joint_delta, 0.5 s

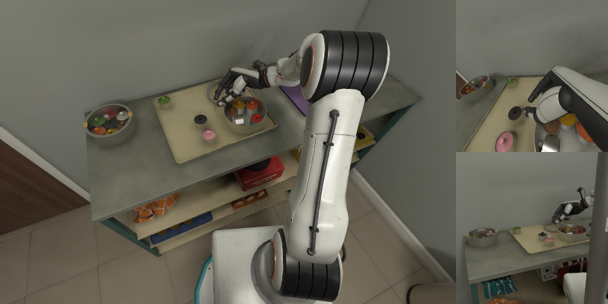R joints 10 34 97 -89 -66 140, 683 135 121, -22 70 -67, 96 29 -2, 3, tips 22 48 177, 22 84 178, 9 61 99, -14 57 89, -31 57 79. Torso joints 461. Camera 14 151 716, 56 -4 -82, -8 -100 0

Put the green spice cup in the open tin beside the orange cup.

R411580395560562546501t499499500i500501500m499500506r500500505l501498506
